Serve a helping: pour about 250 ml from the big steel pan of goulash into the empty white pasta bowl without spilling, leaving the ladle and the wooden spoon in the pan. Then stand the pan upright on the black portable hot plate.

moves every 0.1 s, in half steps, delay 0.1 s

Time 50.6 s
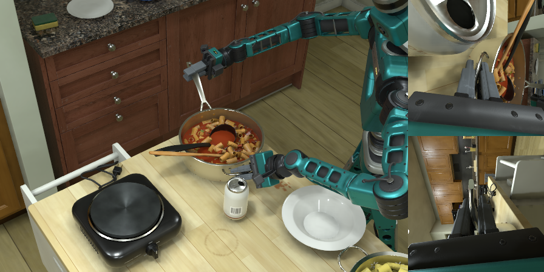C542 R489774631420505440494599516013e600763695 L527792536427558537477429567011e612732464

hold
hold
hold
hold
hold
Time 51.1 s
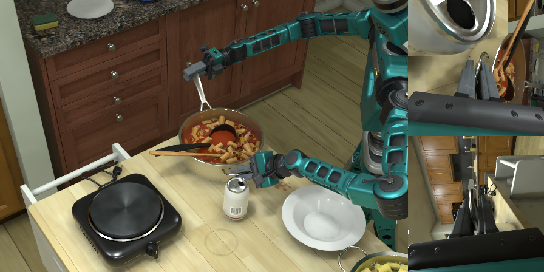C542 R489774631420505440494599516013e600763695 L527792536427558537477429567011e612732464

hold
hold
hold
R503494499 L504494502
R504492496 L504490502
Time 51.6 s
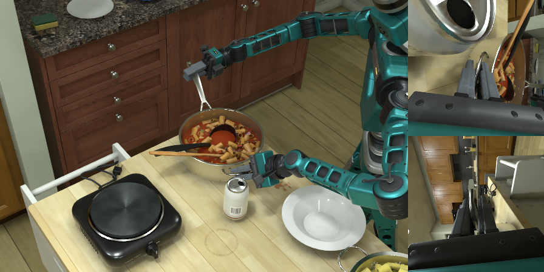C542 R489774631420505441494599516013e600763695 L527792536427558537477429567011e612732464

R505486494 L504484502
R504478496 L503478504
R504470496 L502468505
R504466496 L504462504
R504462496 L504462504
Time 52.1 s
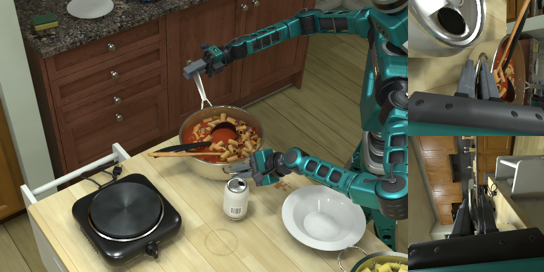C542 R489771631420506441495598517013e599761697 L527789535428559536476430567011e613732463

R504466496 L506458505
R503472495 L506464505
R504478496 L504474504
hold
hold
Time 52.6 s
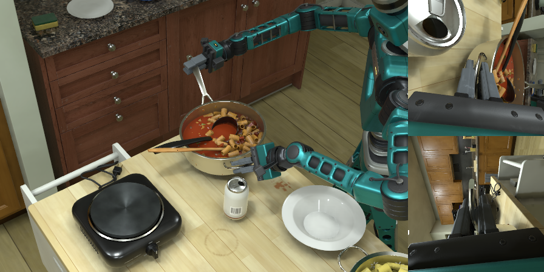C542 R489767630420506441495598517013e599756698 L527784535428559536476430567011e615732463

hold
hold
hold
hold
hold
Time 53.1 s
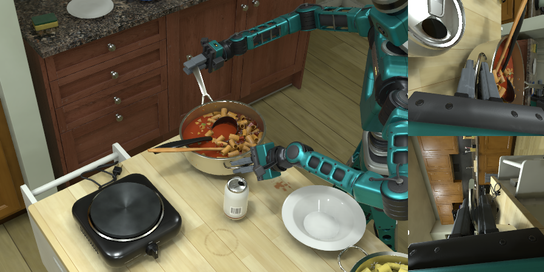C542 R489767630420506441495598517013e599756698 L527784535428559536476430567011e615732463

hold
hold
hold
hold
hold
